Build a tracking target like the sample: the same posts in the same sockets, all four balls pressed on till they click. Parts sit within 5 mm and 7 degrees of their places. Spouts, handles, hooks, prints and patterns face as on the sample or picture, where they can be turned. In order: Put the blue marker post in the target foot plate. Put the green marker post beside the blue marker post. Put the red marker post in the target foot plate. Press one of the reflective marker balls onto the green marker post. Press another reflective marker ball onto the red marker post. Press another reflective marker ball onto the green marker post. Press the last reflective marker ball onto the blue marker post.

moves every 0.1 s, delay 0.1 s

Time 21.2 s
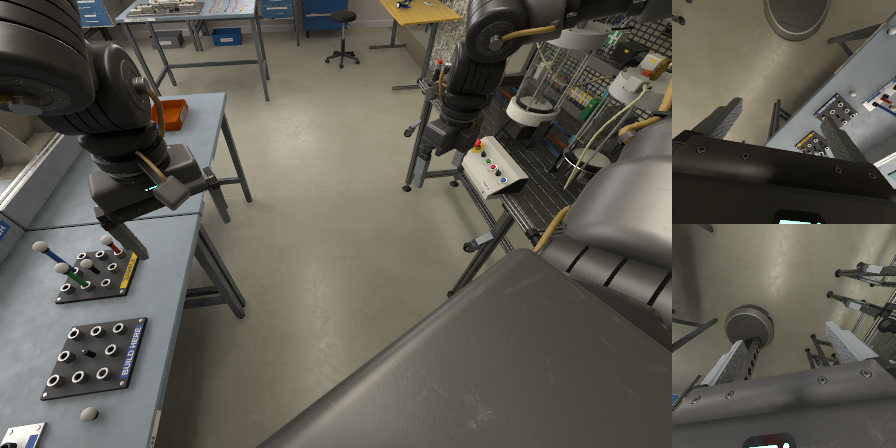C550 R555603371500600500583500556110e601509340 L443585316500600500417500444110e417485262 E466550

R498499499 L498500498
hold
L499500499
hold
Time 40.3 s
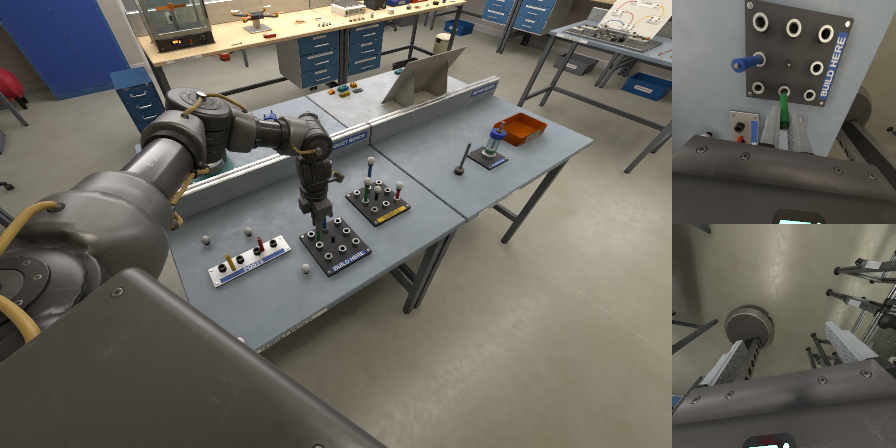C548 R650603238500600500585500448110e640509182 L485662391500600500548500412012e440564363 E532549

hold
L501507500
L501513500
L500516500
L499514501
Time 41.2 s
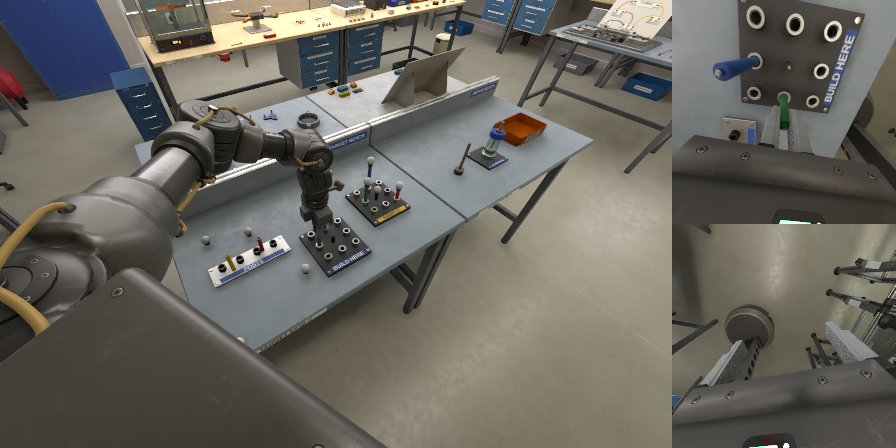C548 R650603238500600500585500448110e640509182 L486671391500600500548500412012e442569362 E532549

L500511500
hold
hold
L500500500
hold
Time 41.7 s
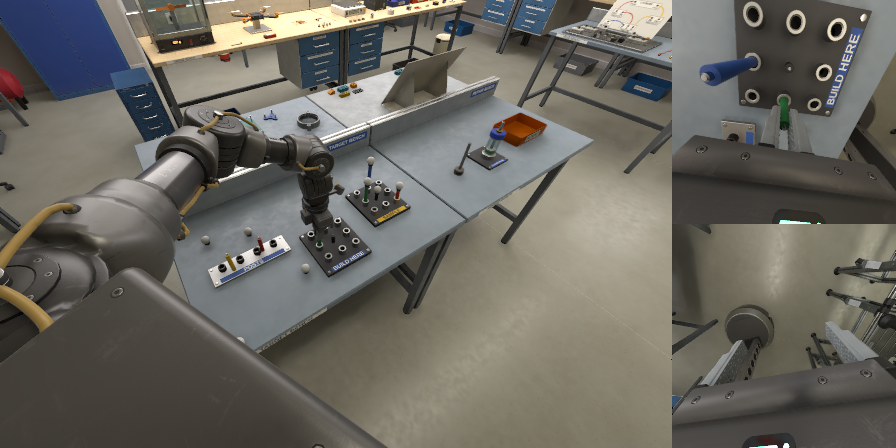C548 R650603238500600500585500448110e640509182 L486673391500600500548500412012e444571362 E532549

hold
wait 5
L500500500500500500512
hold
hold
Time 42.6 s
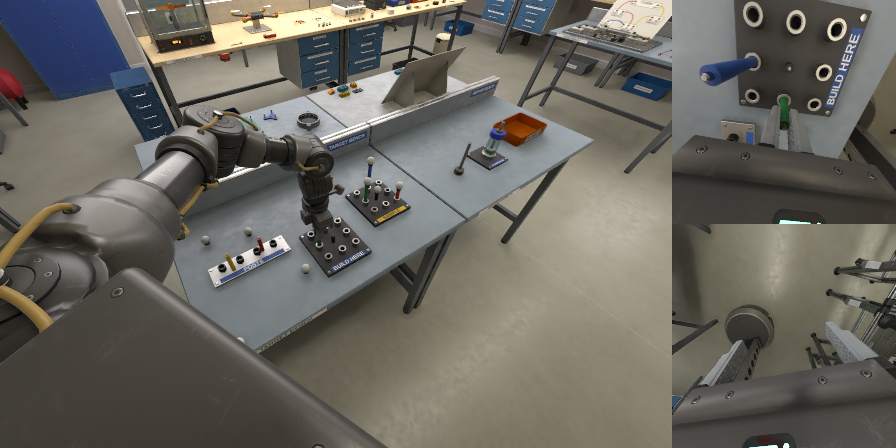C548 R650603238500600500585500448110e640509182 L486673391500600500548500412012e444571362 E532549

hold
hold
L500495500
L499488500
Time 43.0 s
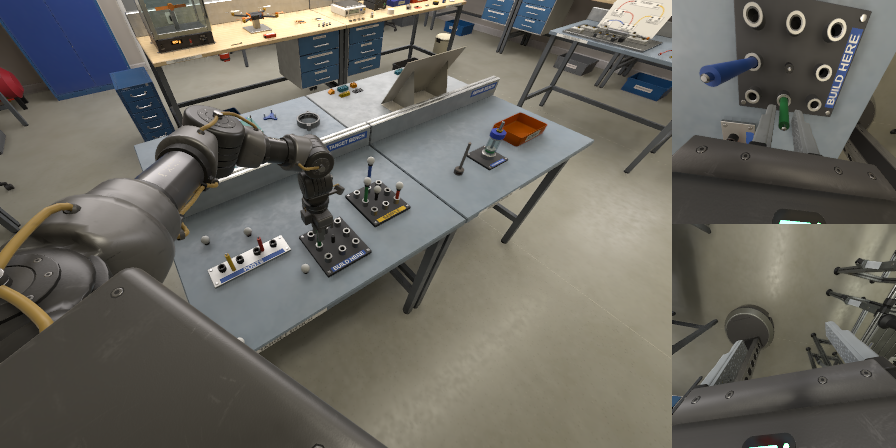C548 R650603238500600500585500448110e640509182 L486673391500600500548500412024e444571362 E532549

L498478500
L496471500500500500508
L485472500500499500500
L469481499500498500500
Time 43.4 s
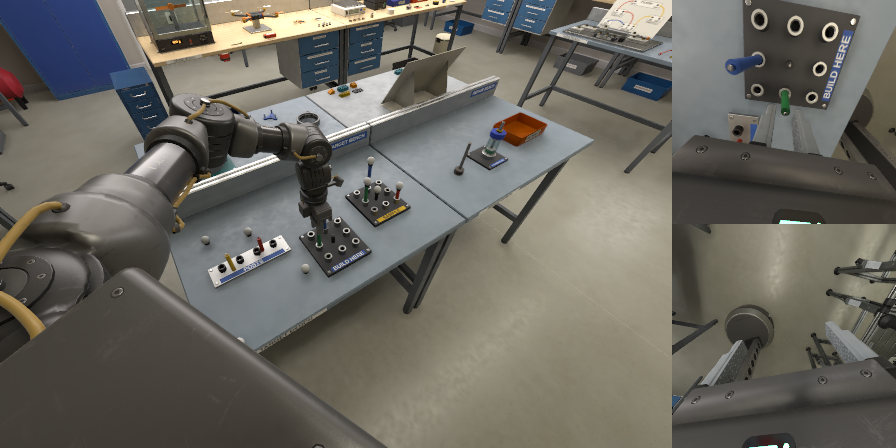C548 R650603238500600500585500448110e640509182 L485664391500600500548500412024e440566362 E532549

L455491498499497500500
L449498499499496500500
L446502499500495500500
L445505499500495500500
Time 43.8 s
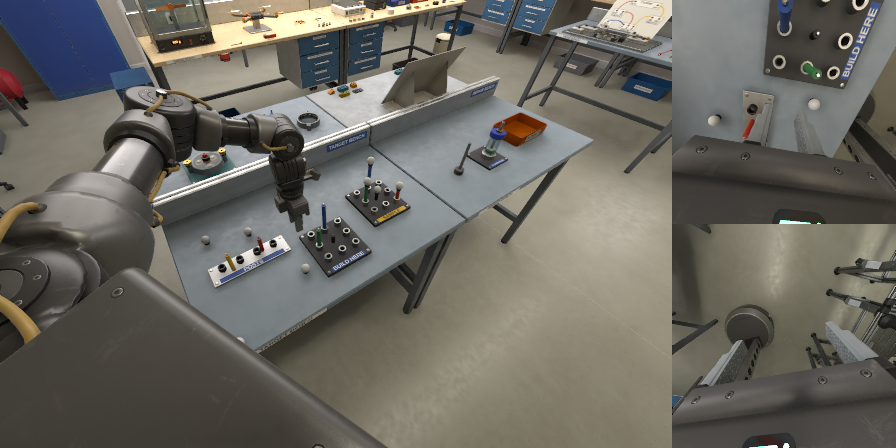C548 R650603238500600500585500448110e640509182 L467661390500600500552500415032e426562361 E532549

L448507499500496500500
L450509499500496500500
L458510498500497500500
L468512499500498500500
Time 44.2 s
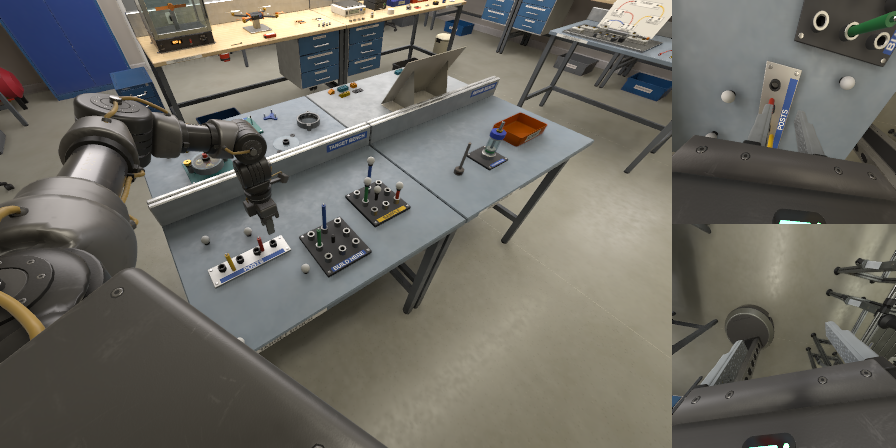C548 R650603238500600500585500448110e640509182 L446664390500600500557500418032e409562355 E532549

L480512500
L490511500500499500500
L496507500
hold
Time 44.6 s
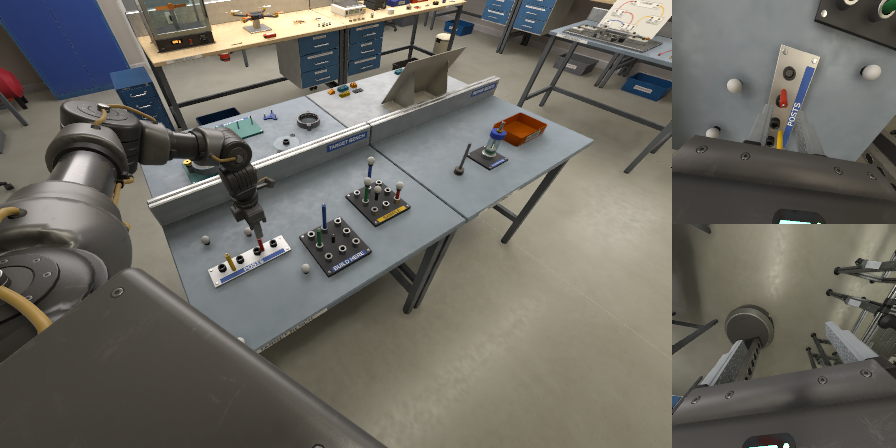C548 R650603238500600500585500448110e640509182 L438668390500600500559500419032e404564353 E532549

hold
hold
L500508500
L500518500
L501527499
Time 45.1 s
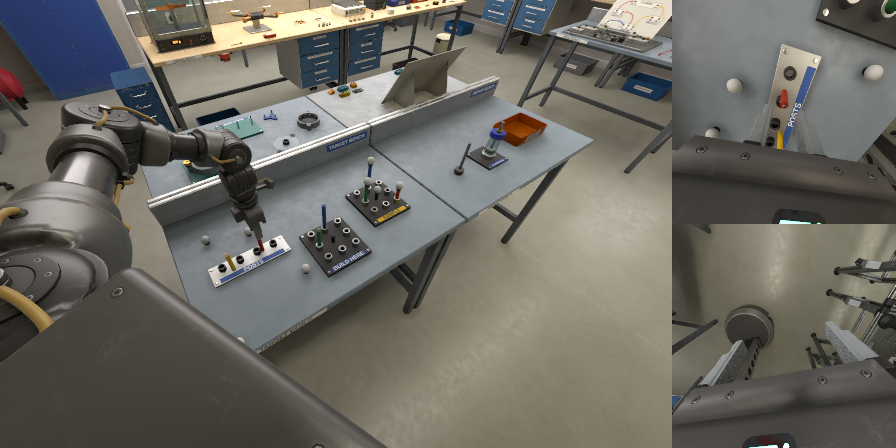C548 R650603238500600500585500448110e640509182 L438670390500600500559500419032e404565353 E532549

L501529500
L500525500
L500516500
L500508499
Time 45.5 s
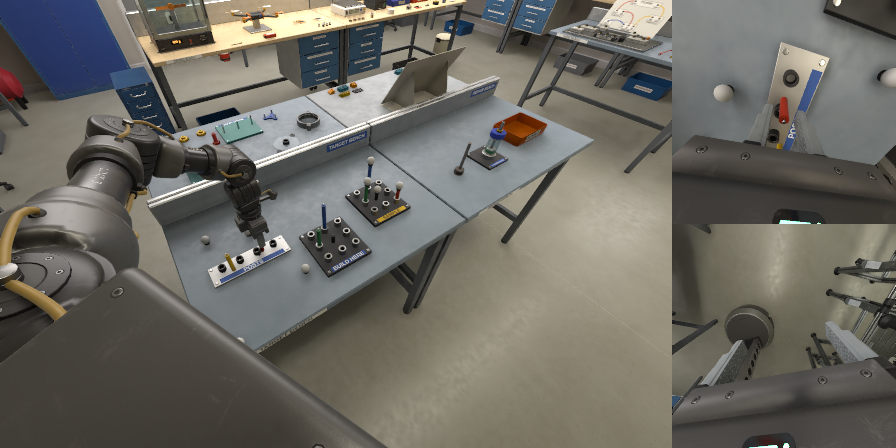C548 R650603238500600500585500448110e640509182 L438680390500600500559500419032e408571353 E532549

hold
hold
L500499500500500500468
hold
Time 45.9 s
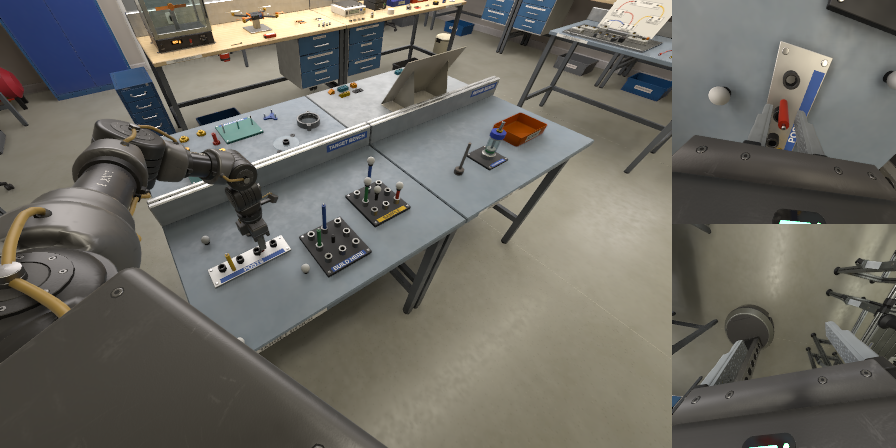C548 R650603238500600500585500448110e640509182 L438683390500600500559500419032e409573354 E532549

hold
hold
hold
hold
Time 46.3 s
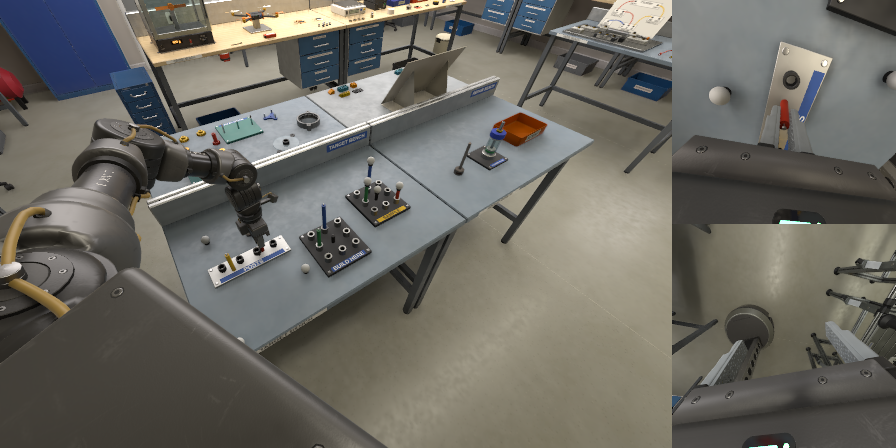C548 R650603238500600500585500448110e640509182 L438682390500600500559500419012e409572353 E532549

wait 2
L500490500
L502479500e495485501
L512469501500499500500
L525466501500497500500
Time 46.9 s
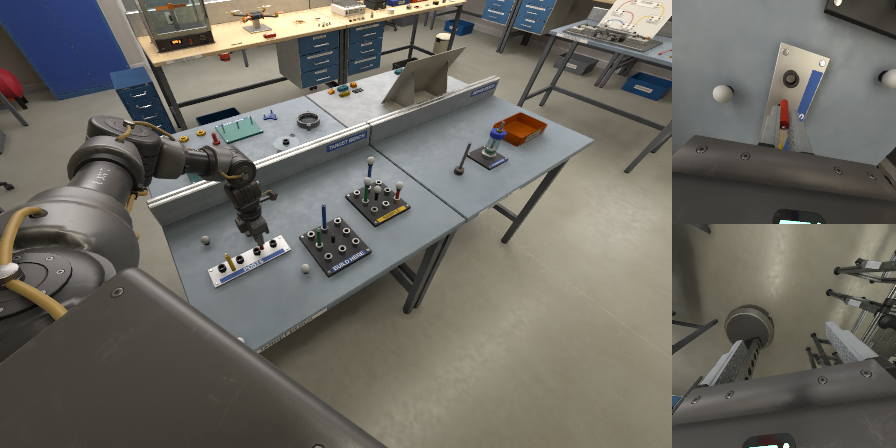C549 R650603238500600500585500448110e640509182 L439679390500600500559500419012e408570353 E532549

L539466502500496500500
L547470503500495500500
L552473503499494500500
L554474503499493500500
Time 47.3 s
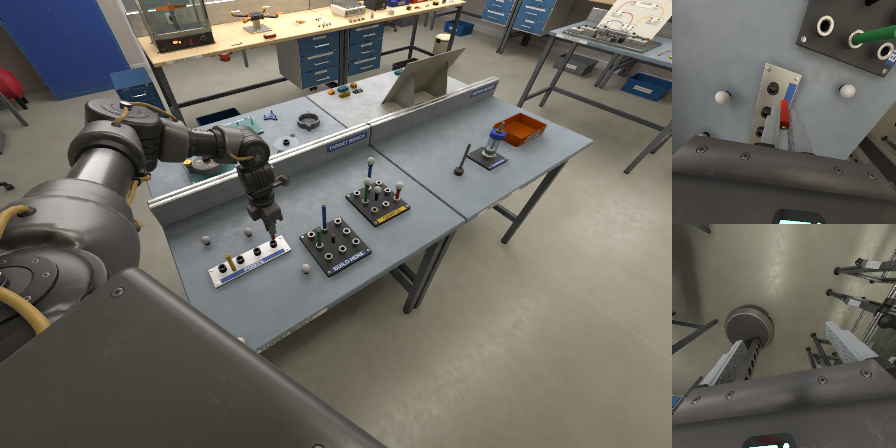C548 R650603238500600500585500448110e641509182 L452666391500600500563500422012e413564357 E532549

L554475503500492501500
L553476503500492501500
L554477503500492500500
L555477503500492500500e547486507
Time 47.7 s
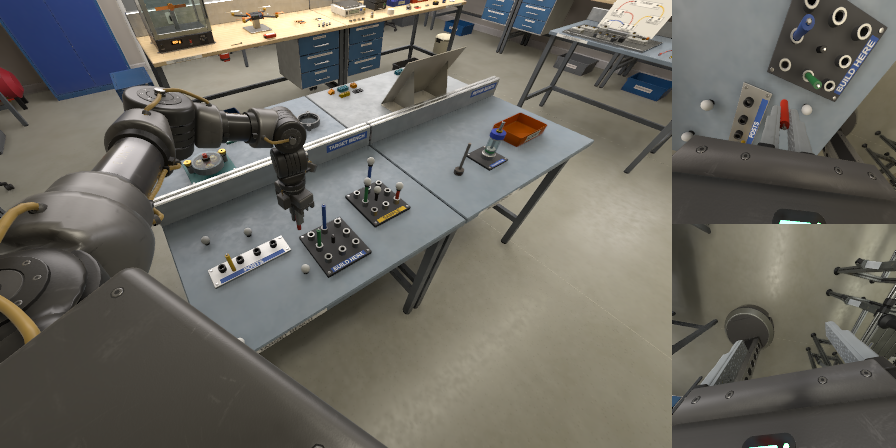C548 R650603238500600500585500448110e640509182 L474656392500600500571500429012e428561361 E532549

L555481503500492500500e551483505
L556486504500492500500e556484502
L555499503500493500500e558495498
L552513503501493500500e558507494
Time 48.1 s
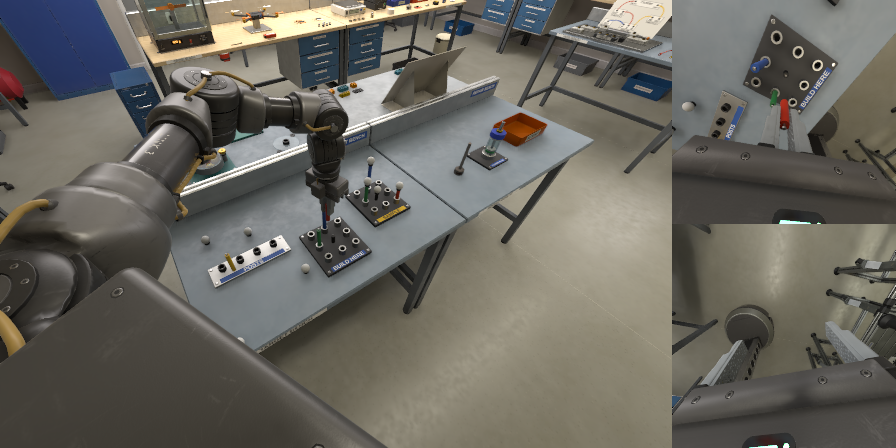C548 R650603238500600500585500448110e640509182 L496648393500600500578500438012e449555364 E532549

L540530502501494500500
L528542502500495500500
L514544501500497499500
L506537501
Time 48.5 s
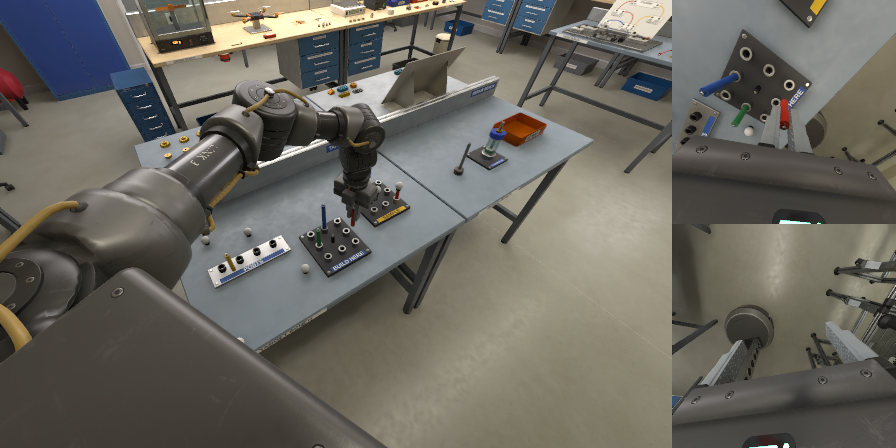C548 R650603238500600500585500448110e640509182 L513658394499600499584500445012e470562360 E532549

L501526501
L500516500
L500507500
hold
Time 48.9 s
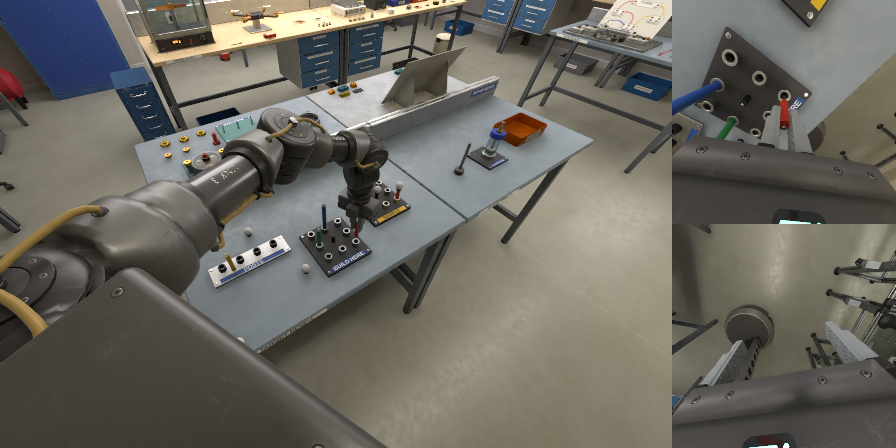C548 R650603238500600500585500448110e640509182 L515669394500600500584500446012e476571357 E532549

hold
L499500500500499500500
hold
hold
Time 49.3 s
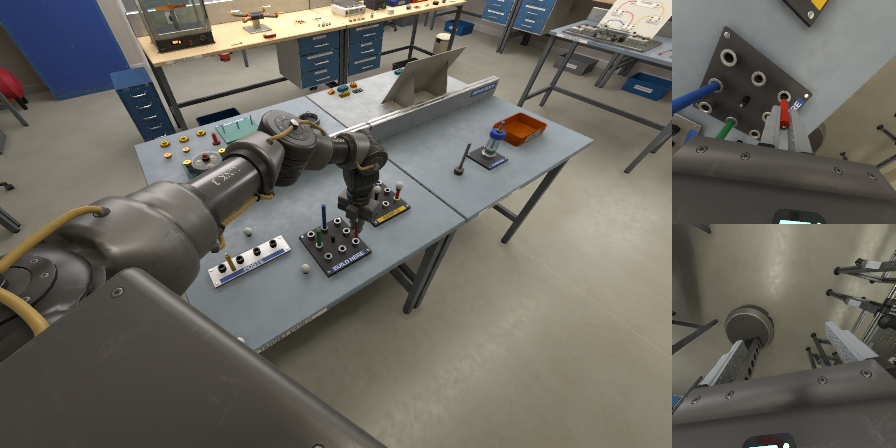C548 R650603238500600500585500448110e640509182 L515670394500600500585500447012e476571357 E532549

hold
L500507500
L500514501
L500516501
L500513501
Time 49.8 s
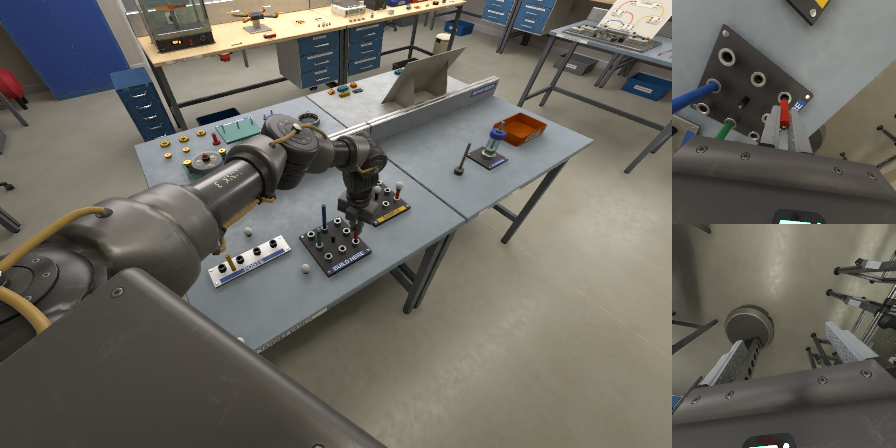C548 R650603238500600500585500448110e640509182 L515673394500600500585500447012e477574356 E532549

L500513500
L500514500
L499517500
L499516500
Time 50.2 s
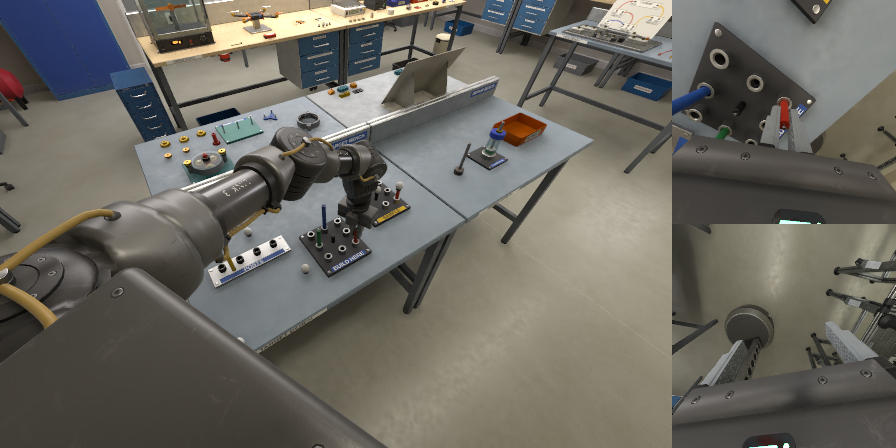C548 R650603238500600500585500448110e640509182 L515678395501600500585499447012e480578354 E532549

L499511500
hold
hold
L500500500
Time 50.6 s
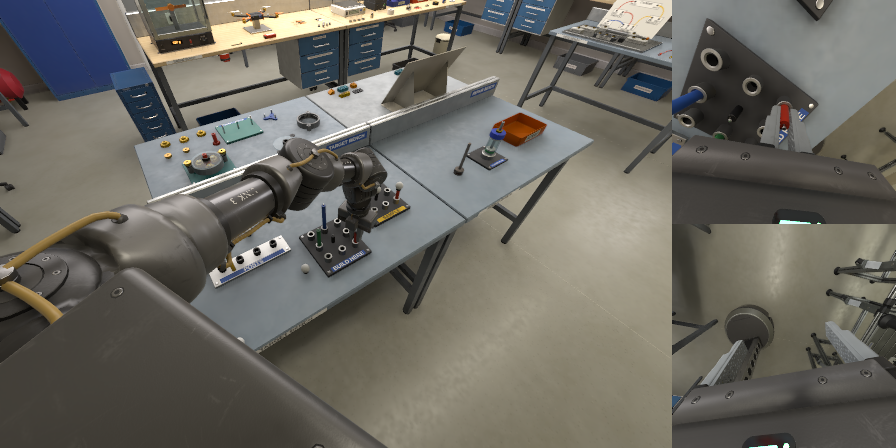C548 R650603238500600500585500448110e640509182 L515682395500600500585500447012e482581352 E532549

hold
hold
hold
L499500500500500500512
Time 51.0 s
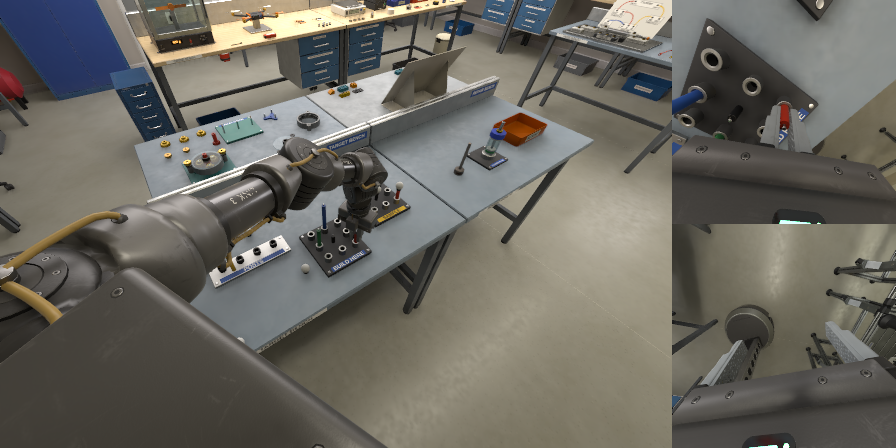C548 R650603238500600500585500448110e640509182 L515681394500600500585500447012e483581351 E532549

hold
hold
L500500501
hold
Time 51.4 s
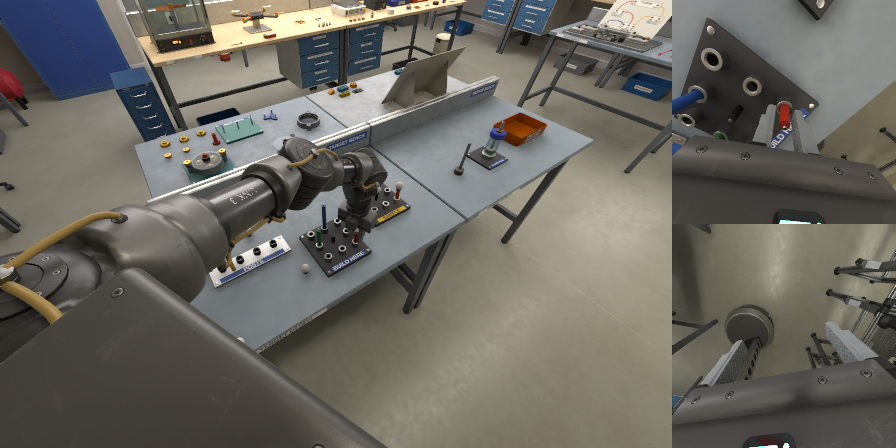C548 R650603238500600500585500448110e640509182 L515682394500600500585500447024e482581352 E532549

L500492500
L499482499500500500520
L497466499
L494454497500499500500
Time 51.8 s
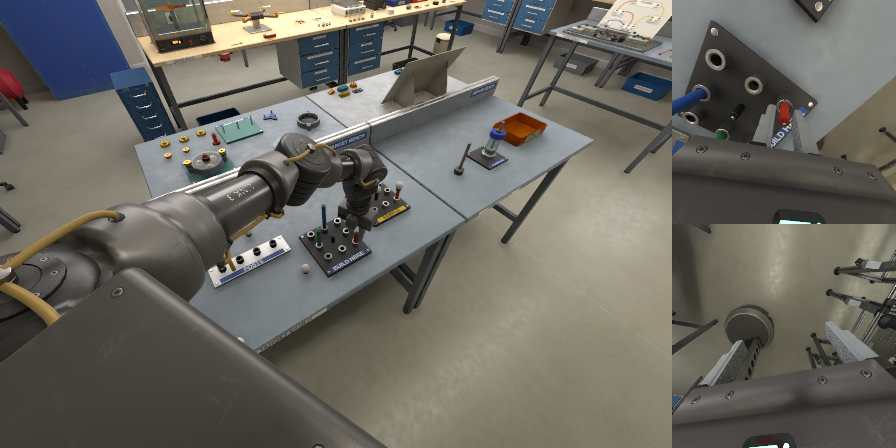C548 R650603238500600500585500448110e640509182 L515678394500600500585500447028e480578353 E532549

L482454490500496500500
L468462481500492500500
L456477474499489500500
L450491471499488500500
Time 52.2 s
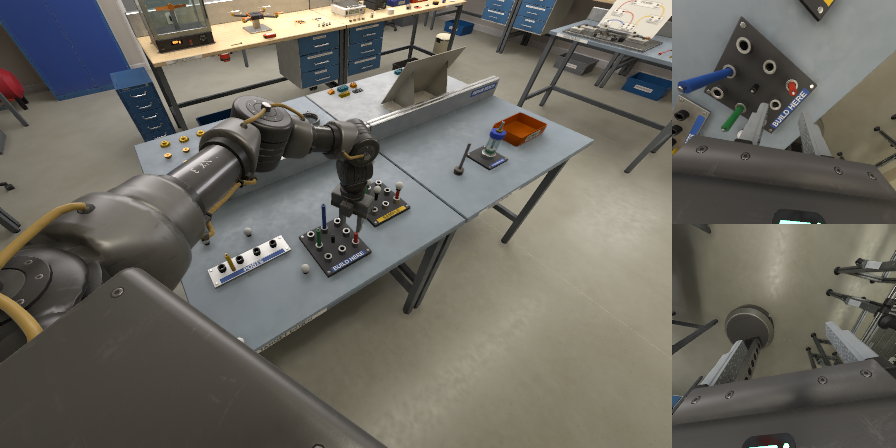C548 R650603238500600500585500448110e640509182 L508662391500600501587500451044e462565361 E532549

L448505469499487500500
L449513470499487500500
L454522472499487500500e455510494
L459530475499488500500
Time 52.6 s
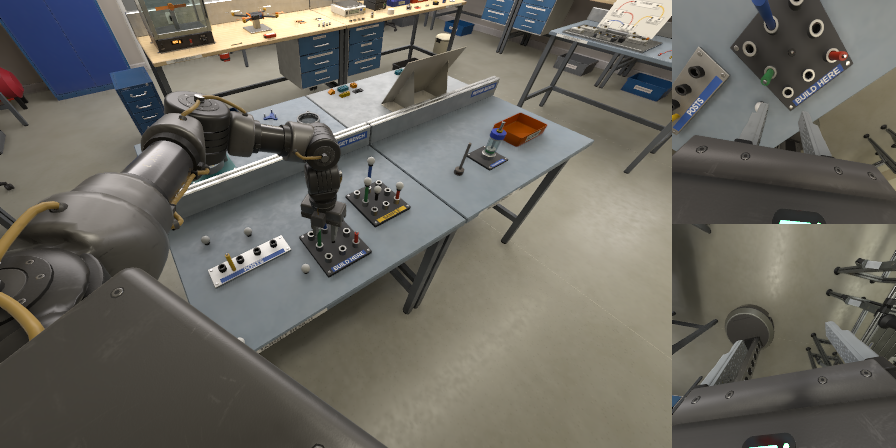C548 R650603238500600500585500448110e641509182 L489661379500600501594500467044e437565362 E532549

L471534481500491500500
L482533489500494500500
L492526495
L497518499
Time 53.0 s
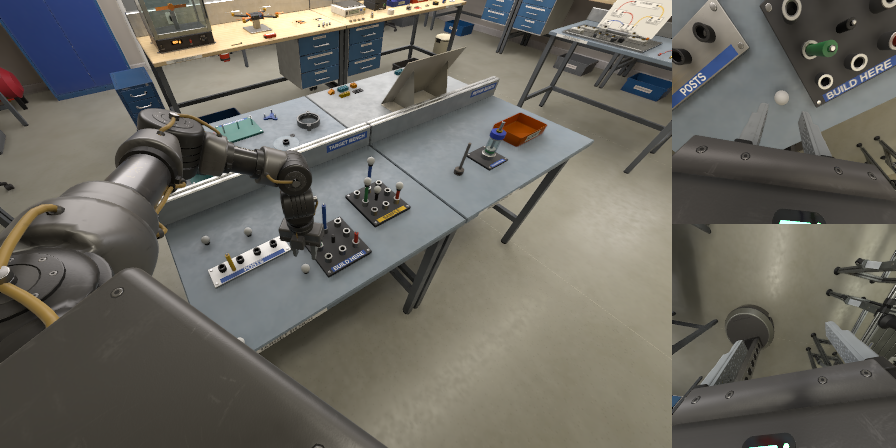C548 R650603238500600500585500448110e641509182 L476674371500600500598500480044e426572359 E532549

L500509500
hold
hold
hold
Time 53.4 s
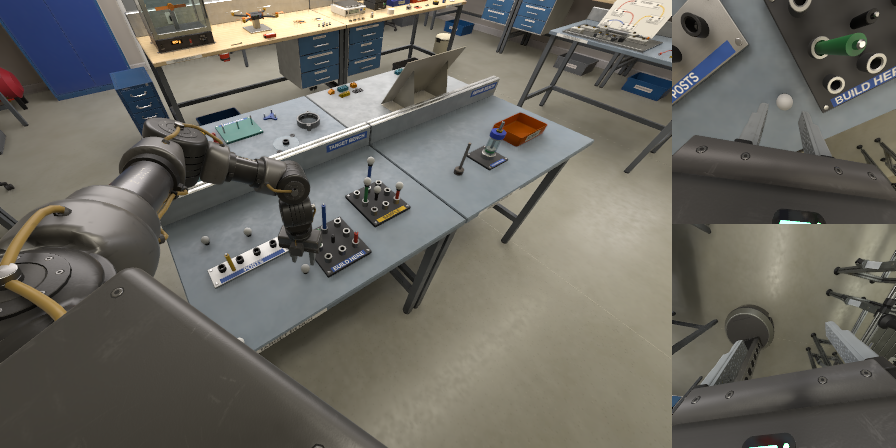C548 R650603238500600500585500448110e640509182 L475679371500600500598500481044e426575358 E532549

hold
L500508500
L501516500
L501524500
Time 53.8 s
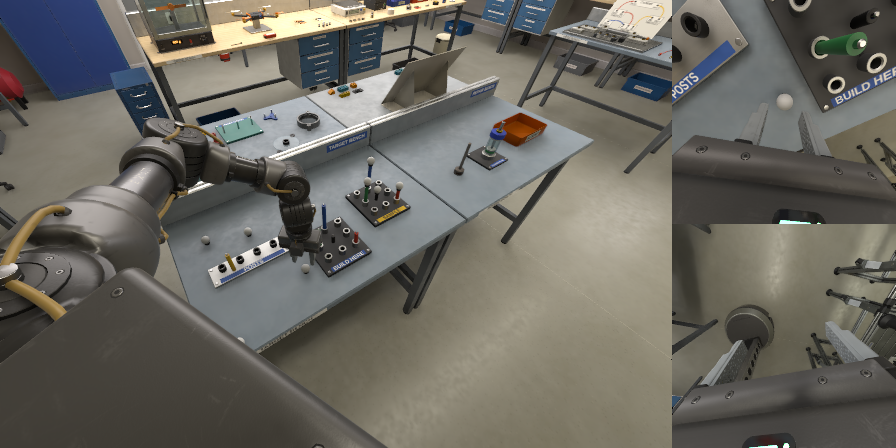C548 R650603238500600500585500448110e640509182 L475680371500600500598500481044e427575358 E532549

L500526501
L499522500
L500515500
L500507500
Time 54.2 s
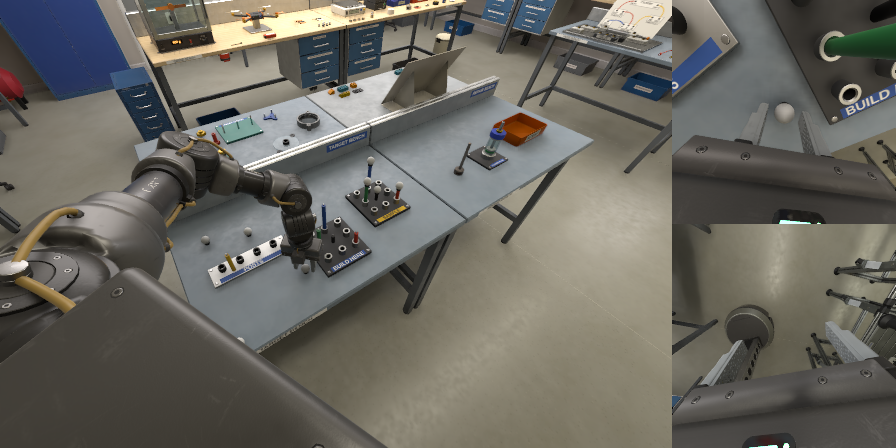C548 R650603238500600500585500448110e640509182 L475689371500600500598500481044e430581357 E532549

hold
hold
L500500500500499500460
L500500500500500500460
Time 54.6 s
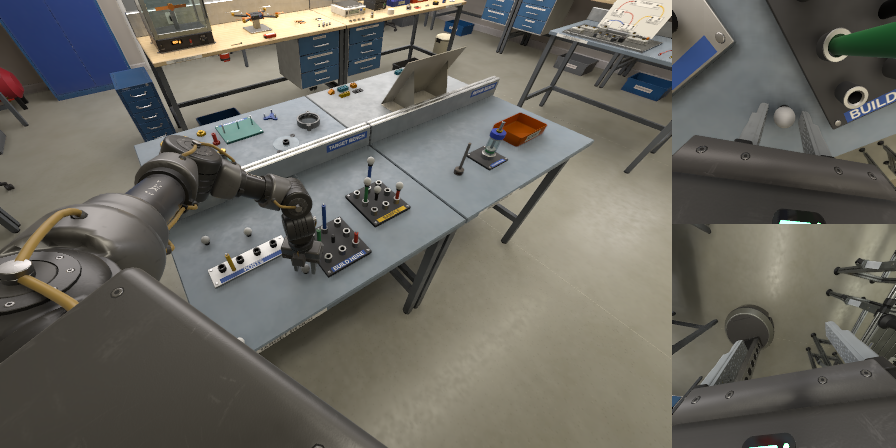C548 R650603238500600500585500448110e640509182 L475691371500600500598500481044e430582357 E532549

L500500500500500500460
hold
L500499500500500500472
hold
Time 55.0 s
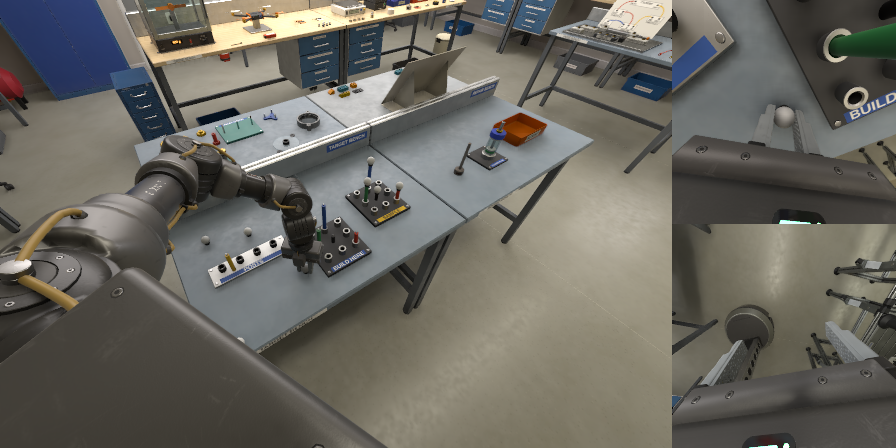C548 R650603238500600500585500448110e640509182 L475691371500600500598500481025e430582357 E532549

L500500500
hold
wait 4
L500490500
L501479501
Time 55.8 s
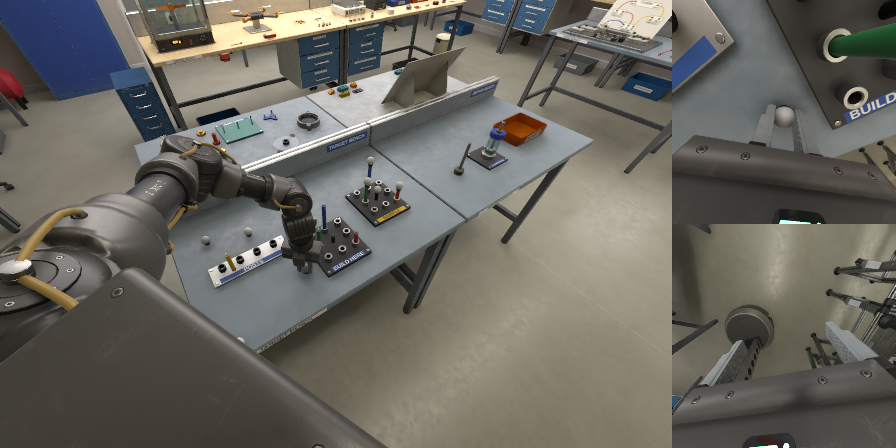C548 R650603238500600500585500448110e640509182 L475691371500600500598500481025e430582357 E532549

L504465506500498500500
L508455511500496500500
L514452517500494500500e507471509
L518453523499493501500
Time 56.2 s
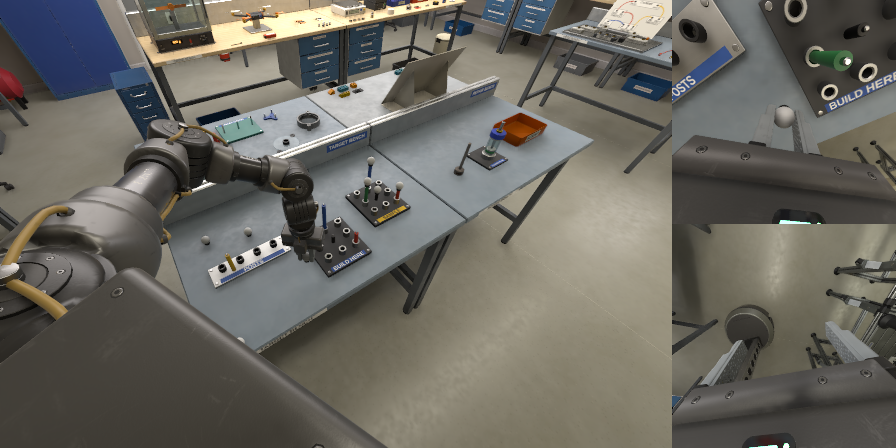C548 R650603238500600500585500448110e641509182 L478676374501600501599500484025e428575359 E532549

L523458529499492501500
L526463532500491500500
L527471535500492500500
L527481536500492500500
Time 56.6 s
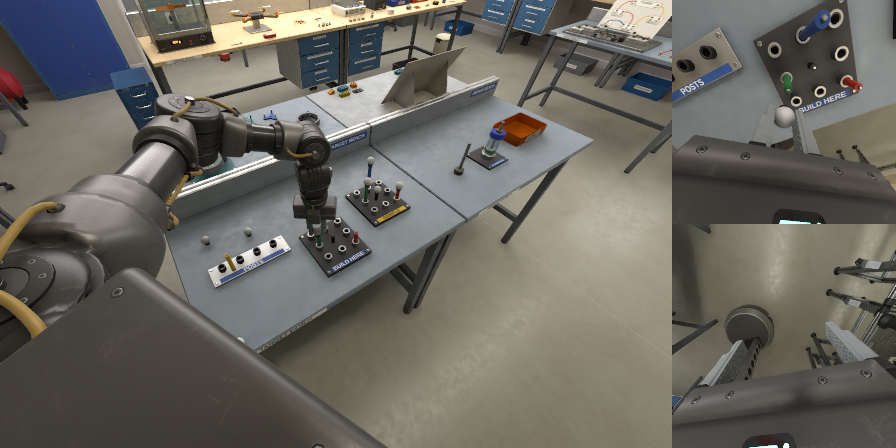C548 R650603238500600500585500448110e640509182 L487660386500600500600500496025e436566362 E532549

L524503531500493500500
L519522523501495500500
L511532514501497500500
L504531507501498500500
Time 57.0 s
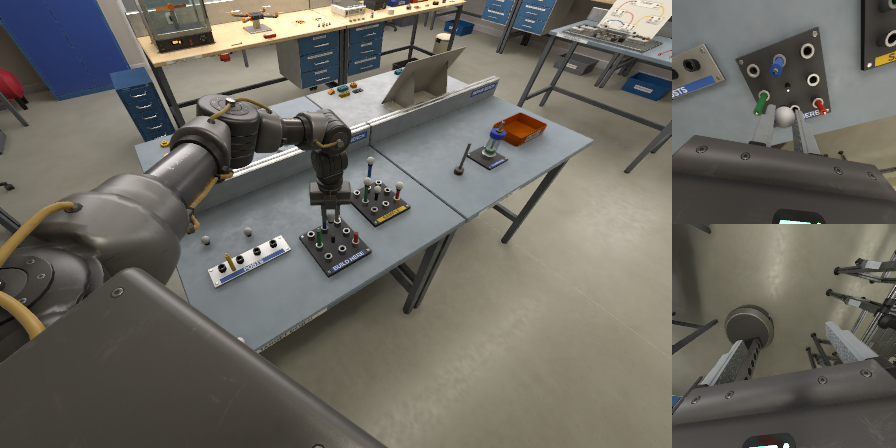C548 R650603238500600500585500448110e640509182 L496662397500600499600500505025e452566362 E532549

L500524502
L499515500
L500507500
hold
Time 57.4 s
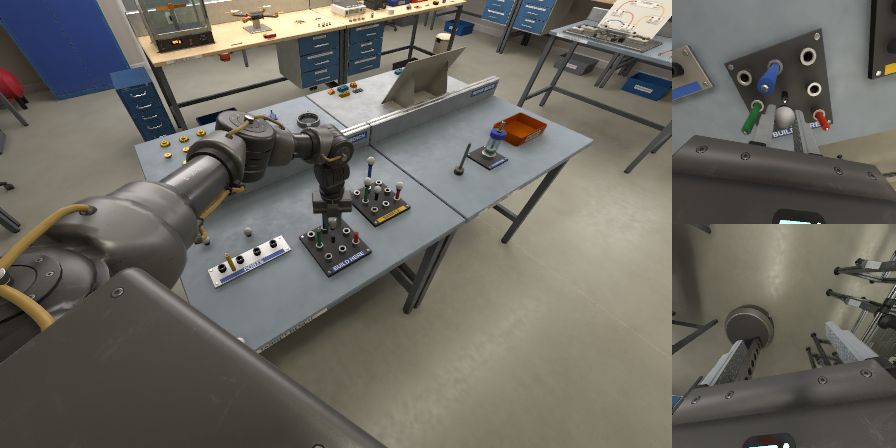C548 R650603238500600500585500448110e640509182 L497671398500600500600500506025e458573361 E532549

L500500500
hold
hold
hold
L500509500
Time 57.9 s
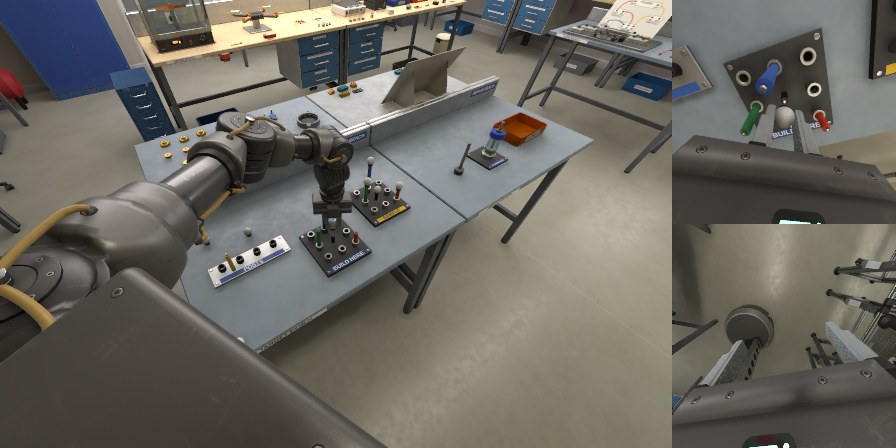C548 R650603238500600500585500448110e640509182 L496671398500600500600500506025e458573360 E532549

L500518500
L501521499
L501517500
L500513500
